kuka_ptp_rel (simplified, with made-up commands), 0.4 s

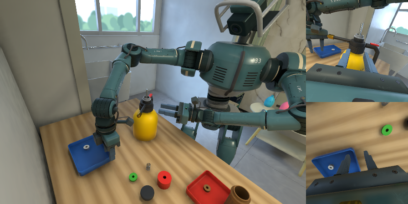R joints 99 52 -124 70 -75 67 -133, 528 -418 69, 0 0 -100, 55 83 0, 41. L joints 81 -5 -118 100 -56 -35 -43, 293 -281 178, 9 -100 0, -100 -9 0, 40. Torso joints 432. Base. Camera 851 -161 534, -83 -25 -50, -33 94 7

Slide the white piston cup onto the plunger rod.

R: PTP_REL {A1 -3.37, A2 4.28, A3 1.14, A4 -11.29, A5 2.44, A6 0.98, A7 1.81}
